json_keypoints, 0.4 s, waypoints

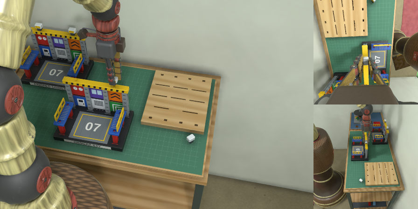R 537 -64 222, 0 0 -100, -100 4 0, 17. Base. Camera -283 -338 1094, 64 10 -76, 16 -99 1
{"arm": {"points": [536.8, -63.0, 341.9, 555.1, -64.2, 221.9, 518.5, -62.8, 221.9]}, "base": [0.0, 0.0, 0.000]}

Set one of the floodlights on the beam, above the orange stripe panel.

{"arm": {"points": [537.8, -63.0, 329.4, 551.8, -64.0, 209.4, 523.6, -62.9, 209.4]}, "base": [0.1, 0.0, 0.000]}
